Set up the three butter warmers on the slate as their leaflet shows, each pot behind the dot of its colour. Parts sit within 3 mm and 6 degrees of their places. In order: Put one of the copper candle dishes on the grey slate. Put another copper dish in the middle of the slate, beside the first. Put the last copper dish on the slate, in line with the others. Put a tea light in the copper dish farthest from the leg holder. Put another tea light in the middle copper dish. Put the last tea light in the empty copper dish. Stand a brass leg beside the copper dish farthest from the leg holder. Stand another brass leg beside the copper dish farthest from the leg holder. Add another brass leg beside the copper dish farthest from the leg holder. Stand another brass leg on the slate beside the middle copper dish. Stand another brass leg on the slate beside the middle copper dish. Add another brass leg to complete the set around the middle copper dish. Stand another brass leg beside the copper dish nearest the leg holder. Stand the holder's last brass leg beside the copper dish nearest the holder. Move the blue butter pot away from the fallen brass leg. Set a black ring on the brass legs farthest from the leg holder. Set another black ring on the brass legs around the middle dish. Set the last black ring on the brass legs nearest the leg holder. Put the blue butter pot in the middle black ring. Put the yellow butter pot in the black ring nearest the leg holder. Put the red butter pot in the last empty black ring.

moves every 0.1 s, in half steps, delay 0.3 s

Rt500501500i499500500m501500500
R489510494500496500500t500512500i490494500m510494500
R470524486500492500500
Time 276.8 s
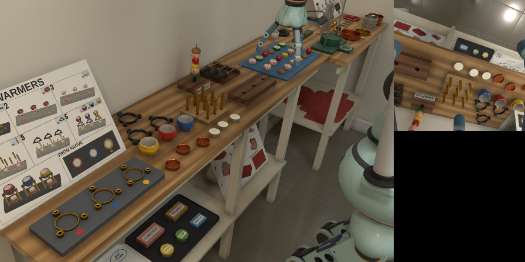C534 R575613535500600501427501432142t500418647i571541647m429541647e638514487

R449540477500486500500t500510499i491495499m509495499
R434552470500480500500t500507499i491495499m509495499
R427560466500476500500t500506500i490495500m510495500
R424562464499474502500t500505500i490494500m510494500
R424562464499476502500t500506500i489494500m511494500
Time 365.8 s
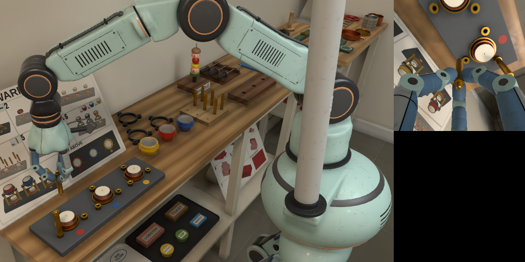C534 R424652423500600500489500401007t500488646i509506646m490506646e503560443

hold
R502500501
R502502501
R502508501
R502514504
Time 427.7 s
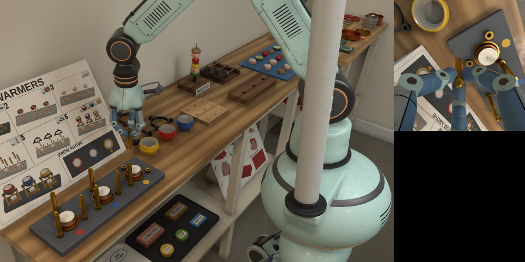C534 R459652471501600501489501401007t500488646i510505646m491505646e526533468

hold
hold
hold
R503506500
R504512498i489491493
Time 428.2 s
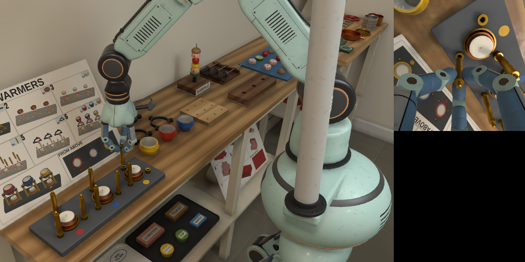C534 R456660465500600500489500401007t500488646i510505646m491505646e519538465

R503516500
R500518500
R500512500
hold
hold
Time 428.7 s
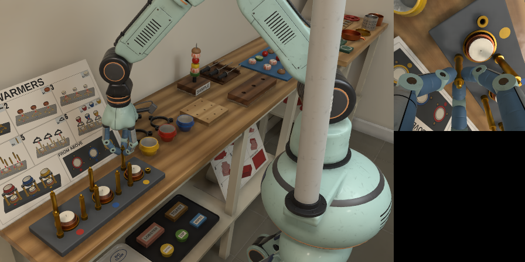C534 R456662465500600500489500401007t500488646i511505646m491505646e518539465

hold
Rt500505498i494496497m506497497
Rt500501500i499500500m501500500
Rt500498500i502501500m498501500
Rt500496500i504502500m497502500
Rt500489500i510505500m490506500
Rt500477500i520512500m479512500
Rt500476500i523514500m476514500
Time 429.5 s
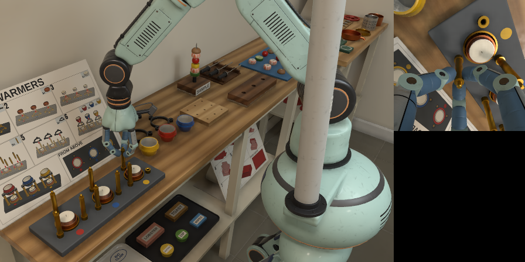C534 R456663465500600500489500401010t500486646i512506647m490505646e518540465

Rt500482500i517511500m482511500
hold
hold
hold
hold
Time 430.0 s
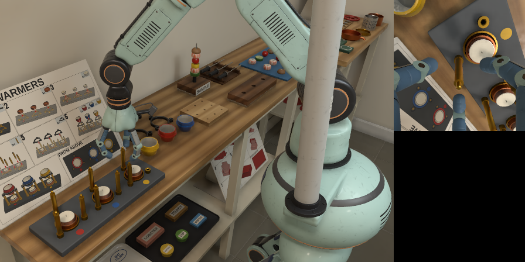C534 R456663465500600500489500401063t500460647i535519647m466519646e518540465

R500492500
R500476500
R505458507500502500500
R513446519500504500500
R528456541500506500500
